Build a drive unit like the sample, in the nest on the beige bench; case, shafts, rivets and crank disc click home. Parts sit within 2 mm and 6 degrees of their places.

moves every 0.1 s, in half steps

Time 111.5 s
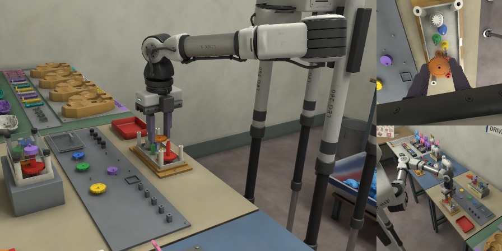C522 R484598466500600499580500560036e568525434

R500522500
R502530501
R500538500
R500532500
R500522500
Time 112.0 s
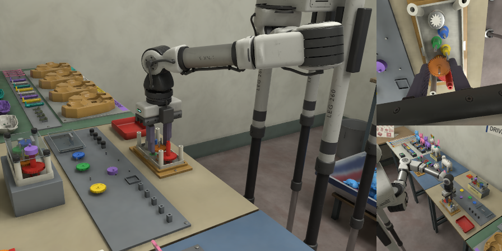C522 R484605466501600499580500560036e567529434

R500512500
R500508500
R500504500
hold
hold
R500502500502500501510
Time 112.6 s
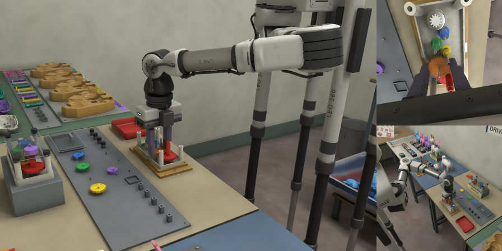C522 R484607466500600499580500560036e566530434

R500502500502500501508
hold
hold
R500494500
R500480500
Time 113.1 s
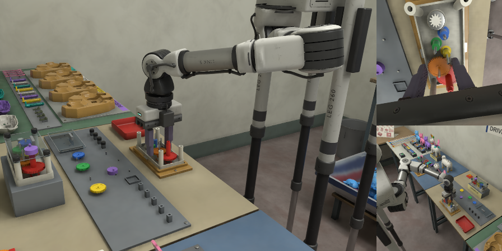C522 R484606466500600500580500560044e567530434

R500456500
R500428500
R487422485
R464440455
R441476430
